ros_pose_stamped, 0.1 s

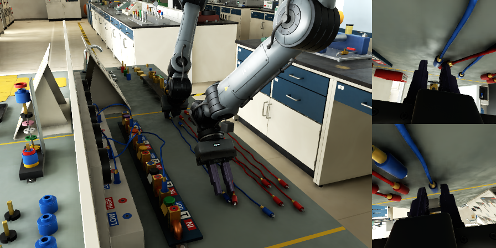R 198 -364 17, -2 -71 -70, 100 -3 0, 21. L 220 192 20, 3 71 -71, -100 4 0, 21. Base. Camera 535 837 493, -29 -87 -39, -95 32 0
right_pose: {position: {x: 0.1984, y: -0.3640, z: 0.0166}, orientation: {x: 0.663, y: 0.642, z: -0.276, w: 0.268}}
right_gripper: {position: 0.0215}
left_pose: {position: {x: 0.2198, y: 0.1923, z: 0.0201}, orientation: {x: -0.641, y: 0.665, z: 0.266, w: 0.277}}
left_gripper: {position: 0.0215}
base: {forward: 0.0000, left: 0.0000, turn_left: 0.000}

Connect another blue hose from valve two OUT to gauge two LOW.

right_pose: {position: {x: 0.1984, y: -0.3640, z: 0.0116}, orientation: {x: 0.664, y: 0.642, z: -0.276, w: 0.267}}
left_pose: {position: {x: 0.2207, y: 0.1925, z: 0.0171}, orientation: {x: -0.641, y: 0.665, z: 0.265, w: 0.276}}
base: {forward: 0.0001, left: 0.0000, turn_left: 0.000}
